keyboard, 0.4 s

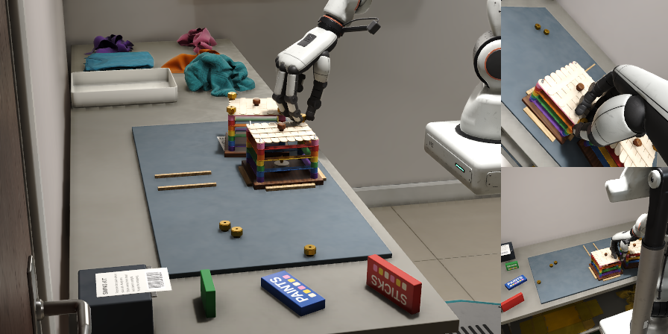R 125 572 1848, 1 100 0, -88 1 -48, 14, tips 22 53 178, 33 89 178, 4 86 178, -14 57 93, -30 55 85. Base. Camera 711, 0 36 93, 100 0 0

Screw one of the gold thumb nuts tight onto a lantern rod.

> a1 s1 e7 x13 thumb -4 -5 0
